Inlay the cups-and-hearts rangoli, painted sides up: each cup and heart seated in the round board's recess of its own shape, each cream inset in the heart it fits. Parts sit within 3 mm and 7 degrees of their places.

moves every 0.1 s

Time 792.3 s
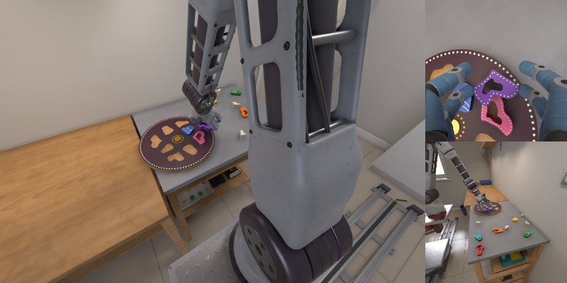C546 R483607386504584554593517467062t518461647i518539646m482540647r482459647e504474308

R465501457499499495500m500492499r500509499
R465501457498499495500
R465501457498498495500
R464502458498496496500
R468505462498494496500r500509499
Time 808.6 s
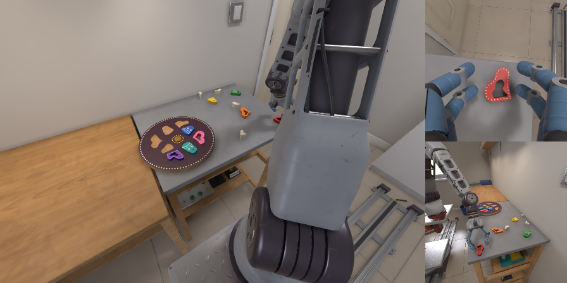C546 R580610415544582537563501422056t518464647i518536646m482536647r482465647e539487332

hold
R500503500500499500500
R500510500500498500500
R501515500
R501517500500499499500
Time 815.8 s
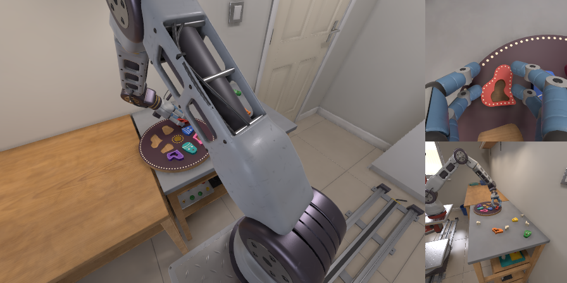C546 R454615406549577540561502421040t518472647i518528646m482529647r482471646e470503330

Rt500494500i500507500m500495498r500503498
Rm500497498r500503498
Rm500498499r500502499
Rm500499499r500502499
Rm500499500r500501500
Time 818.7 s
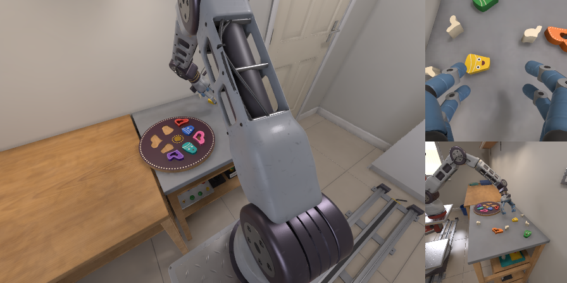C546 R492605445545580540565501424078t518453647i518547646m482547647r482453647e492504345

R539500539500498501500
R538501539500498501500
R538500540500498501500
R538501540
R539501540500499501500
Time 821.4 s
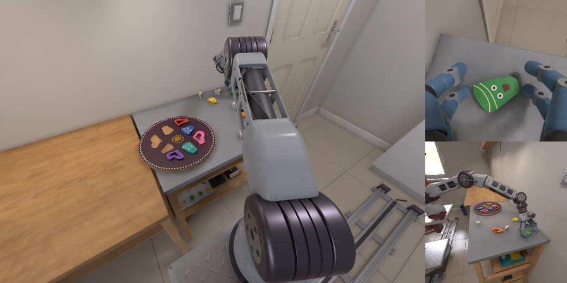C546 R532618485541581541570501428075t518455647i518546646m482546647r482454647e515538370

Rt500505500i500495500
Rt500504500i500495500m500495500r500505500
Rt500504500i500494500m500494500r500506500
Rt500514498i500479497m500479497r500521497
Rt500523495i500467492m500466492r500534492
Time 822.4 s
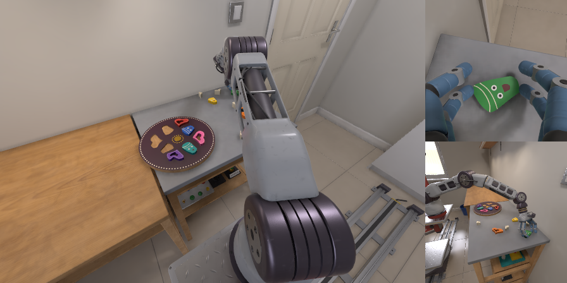C546 R532617485541581541570501428063t518460646i518539647m482541647r482459647e515538370

Rr500503499
Rm500497499
R500496500
R500490500r500503500
R496483496501498500500m500496500r500504500
R490480490500495499500
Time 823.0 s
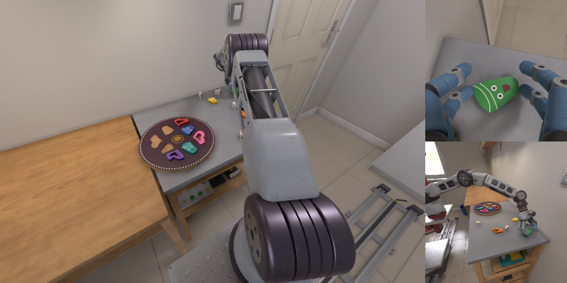C546 R532614484541581542570501429063t518460646i518539647m482541646r482459646e515535368

R481479482499490496500
R471486474498483493500
R466491468498477491500m500495500r500505500
R466496468497474491500
R467499469498472492500
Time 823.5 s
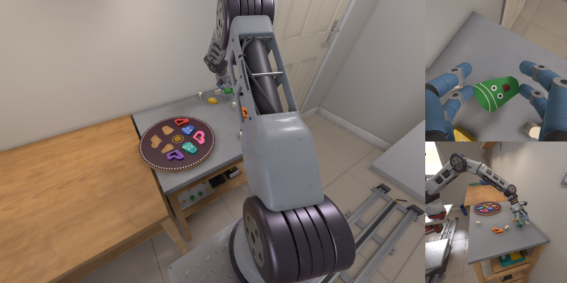C546 R517607471535577553589489456063t518460646i518539647m482541646r482459646e509513357

R468500469498472494500m500495500
R468500468498472495500r500506500
R468500468498472497500m500494500
R467500467498471498500
R468500467498471499500r500506500
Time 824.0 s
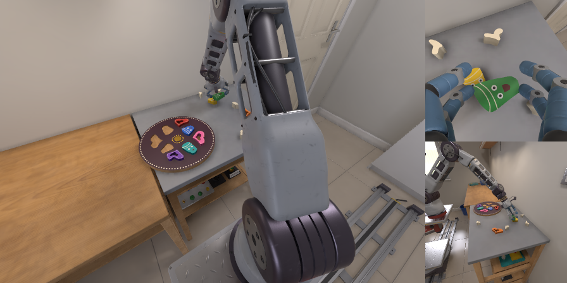C546 R498607454511576564598479508063t518460646i518539647m482541647r482459647e507498345

R467500467498471500500
R467500466498470501500m500493500
R467501466498470501500r500507500
R469501467498471502500
R469501467497472502500m500493499
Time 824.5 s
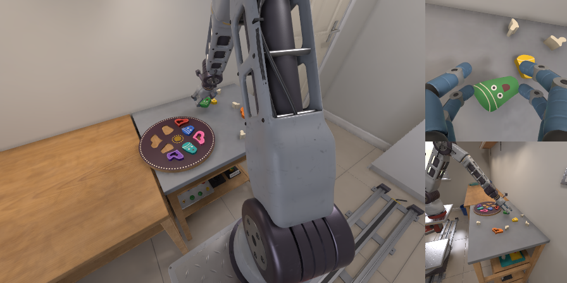C546 R479607436477578558579480558063t518460646i518540647m482540647r482459647e508490336

R470501468496472502500
R469500468496471502500r500508499
R469500469496471503500
R469500470496471502500m500493499
R470500471496471501500
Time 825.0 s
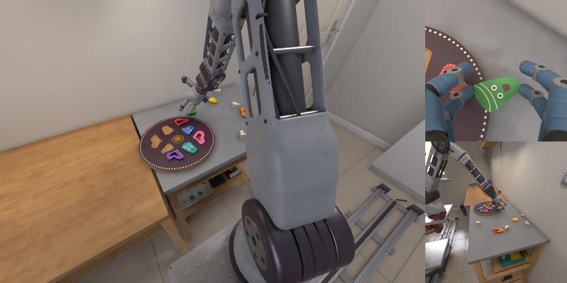C546 R461607417451581533539487591063t518460646i518540647m482541647r482460647e508488334

R470499471496471501500m500492499r500508499
R470500472496471501500
R469500472496472500500
R467501471496472499500
R468504471496476498500
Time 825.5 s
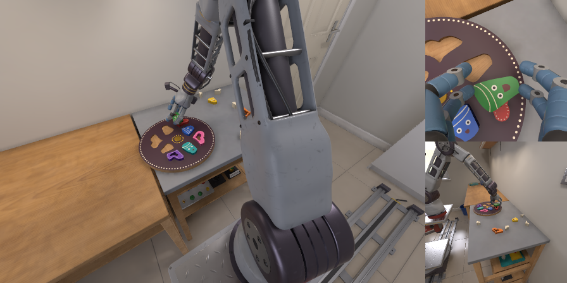C546 R445607399443582498487494599063t518460646i518540647m482541647r482460647e502491336

R473508474496483498500m500491499
R480510481497491499500r500509498
R489511490497496500500
R495508496
R498504499
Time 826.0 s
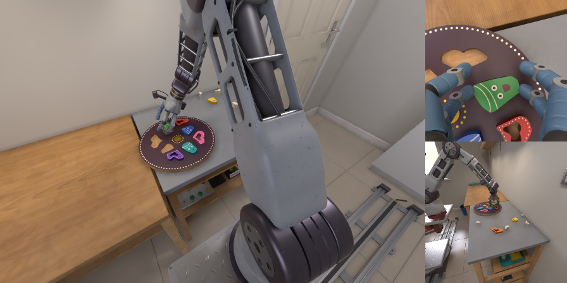C546 R436612390446583484470499595063t518460646i518540647m482541647r482460646e496495338

R499501500500500500500r500509499
hold
Rm500490499
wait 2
R501501499r500510500
R501503499501501500500
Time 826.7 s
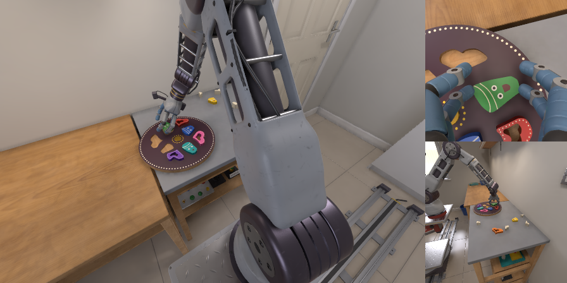C546 R436613390446583484470499595063t518460646i518540647m482540647r482460646e495495338

R500504500
R500504500500500500500
R500505500m500489499
R500504500
hold
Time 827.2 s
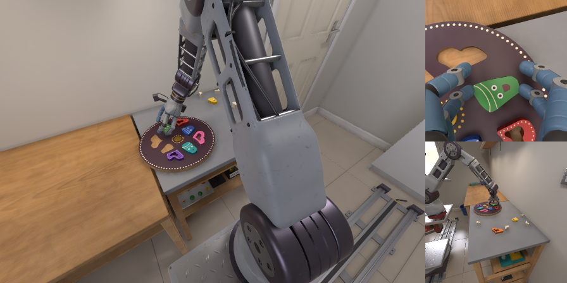C546 R436615390446583484470499596063t518460646i518540647m482540647r482460647e495496339

hold
Rt500498500i500502500m500491499r500508499
Rt500495500i500506499m500495499r500504499
Rt500494500i500506500m500497500r500502500
Ri500505500m500498500r500502500
Rm500499500r500501500
Rm500500499r500501500
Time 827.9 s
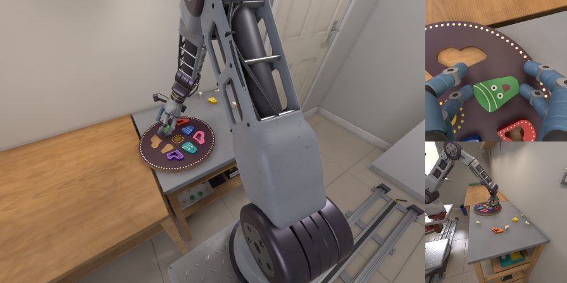C546 R436615390446583484470499596075t518454646i518546647m482541647r482459647e495496339

Rm500501500r500499500
Rm500501500r500498500
Rm500502500
Rm500503500r500497500
Rm500503500r500497500
Rr500497500
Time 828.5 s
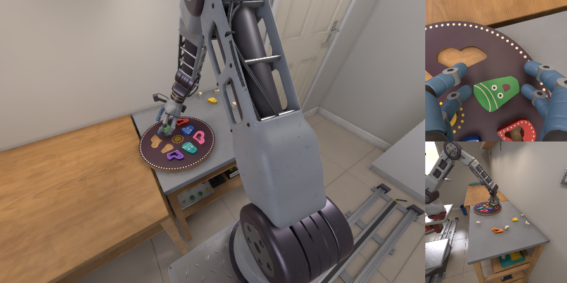C546 R436615390446583484470499596076t518454646i518546647m482545646r482455647e495496339

hold
R500499500t500502500i500499500m500498500r500502500
R500494500t500505500i500495500m500495500r500505500
R501488501t500505500
R506482507t500505500i500495500m500496500r500505500
R512480515i500495500m500495500r500505500
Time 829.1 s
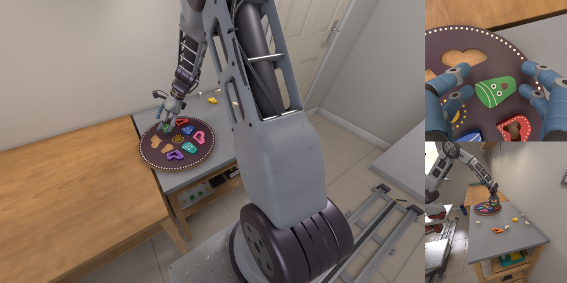C546 R437611391446583485470499596066t518459646i518542647m482541646r482459647e496494337

R520484526t500512499i500483498m500483498r500517498
R527490533500501500500t500501500i500498500m500498500r500502500
R532496537t500498500i500503500m500504500r500496500
R532498538499502501500r500492501
R532500539
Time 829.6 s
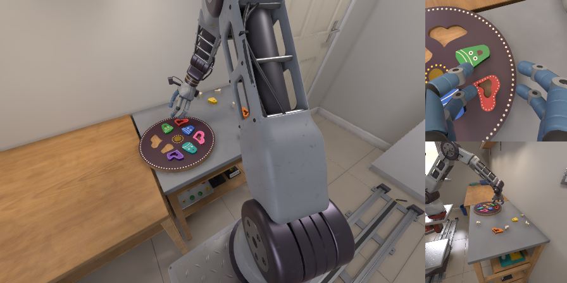C546 R451605408446583485472499596060t518462646i518538647m482538646r482462647e505498344

R532500539500501500500
R532501539500502500500
R532501539
R532501539500502500500
R532500538
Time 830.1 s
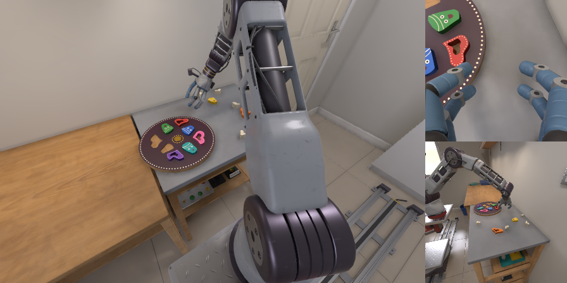C546 R469605429445582486475500597062t518461646i518539646m482539646r482461647e514510355

R532500538
R532501539500502501500
R531502539
R530503537
R525506530500501500500
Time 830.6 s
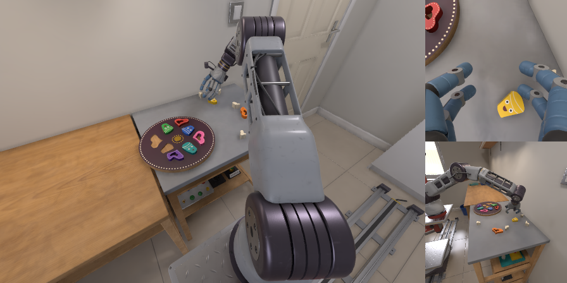C546 R486606449445582487477500597062t518461646i518539646m482539646r482461647e523529367

R518508522
R511508514
R506509507
R502505503
hold
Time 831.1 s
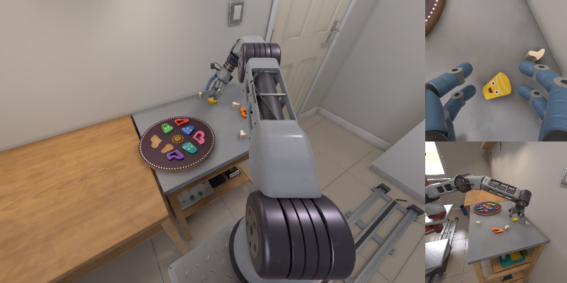C546 R492610456445582487478500597062t518461646i518539646m482539646r482461647e526542371

R500500500
hold
R500501500
R500506500
R500513500501499500500
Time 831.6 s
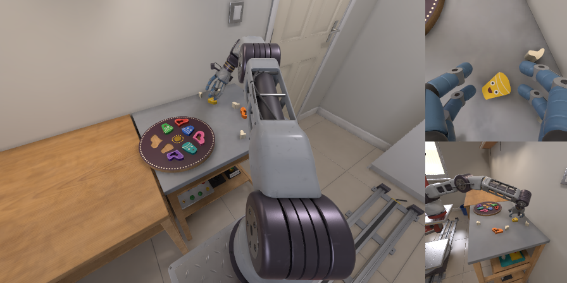C546 R492611456444582487478500597062t518461646i518539646m482539646r482461647e526542372

R500517500
R500516500
R500513500
R500508500
hold
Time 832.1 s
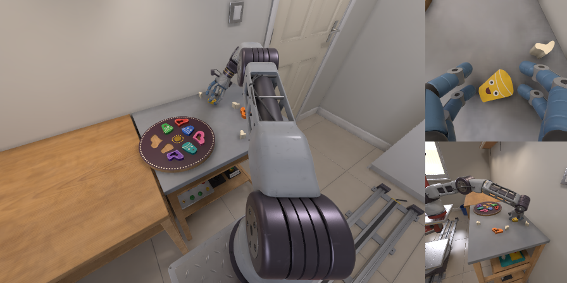C546 R492618456445582487477499597062t518461646i518539646m482539646r482461647e526545372

R500501500
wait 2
Rt500503500i500497500m500497500r500504500
Rt500505500i500495500m500495500r500505500
Rr500505500
Rt500505500i500495500m500495500r500505500
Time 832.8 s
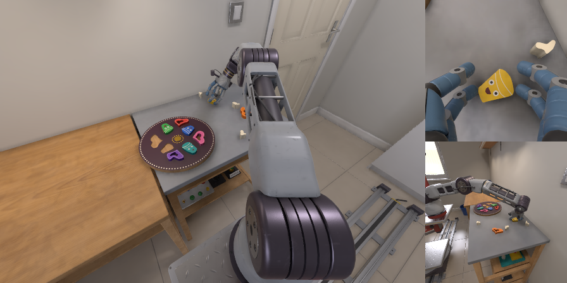C546 R492618456445582487477499597054t518465646i518535647m482536646r482465647e526545372

Rt500501500i500499500m500499500r500501499
Rt500509498i500487497m500487498r500513497
Rt500517495i500474492m500474493r500526492
Rt500523493i500468489m500466489r500534488
Rt500494502i500509503m500499501r500500501
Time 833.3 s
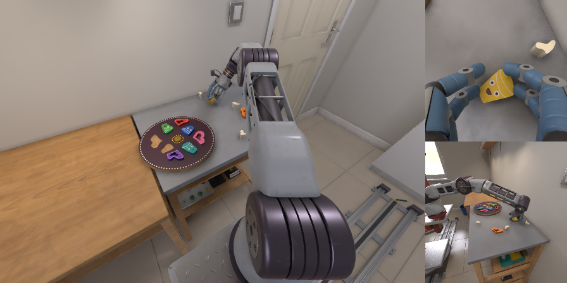C546 R492618456445582487477499597013t518483642i518512640m482532646r482469646e526545372

R500499500
R500496500
R500490500m500497500
R498484496500501500500i500503500
R495479490499503499500r500502500
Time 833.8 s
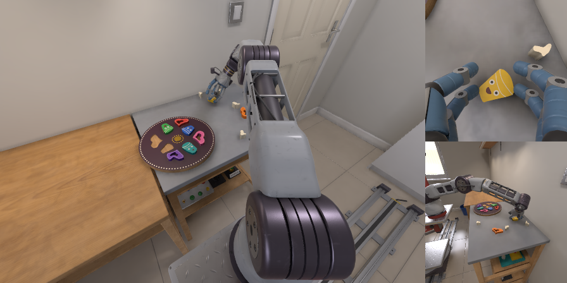C546 R492614456444582488477499597046t518469646i518531647m482533647r482467647e526542371

R490479482496507498500m500496499r500503499
R485484474494513497500
R482490469493518496500m500496499r500504499
R481495466492522495500
R480499463493524495500m500496499
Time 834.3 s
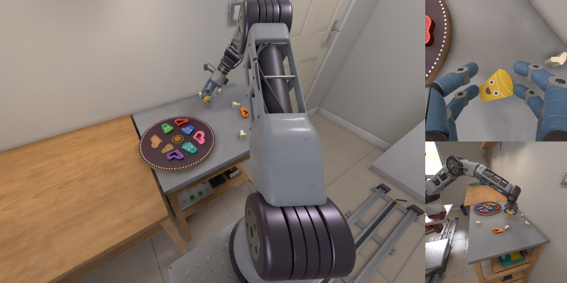C546 R484607442447584494504510599046t518469646i518531647m482532647r482467647e521517360

R479499460495525494500r500505499
R478499457496526494500
R477500455497527494500m500495499r500506499
R476500454499527494500
R476500452501526494500
